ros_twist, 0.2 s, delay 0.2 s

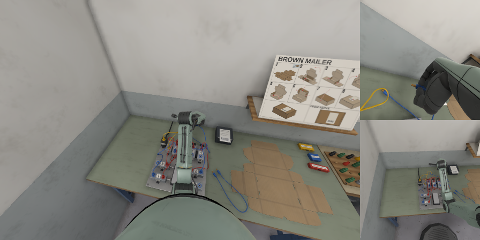R 705 -31 175, 14 -7 -99, 84 -51 16, 0, tips 22 41 129, 25 66 131, 8 54 76, -14 52 68. Base. Head 7 46. Camera 110 10 835, 69 8 -72, 11 -99 0

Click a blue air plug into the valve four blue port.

twist: {linear: {x: -0.136, y: -0.052, z: 0.011}, angular: {x: -0.77, y: 0.23, z: 0.51}}
gripper: {position: 0.000}
thumb: {thumb_x: 0.000, thumb_y: 0.000, thumb_z: 0.000}
index: {index_x: 0.000, index_y: 0.000, index_z: 0.000}
middle: {middle_x: 0.000, middle_y: 0.000, middle_z: 0.000}
ring: {ring_x: 0.000, ring_y: 0.000, ring_z: 0.000}
cmd_vel: {linear: {x: 0.000, y: 0.000}, angular: {z: 0.00}}
head: {pan: 0.00, tilt: 0.00}
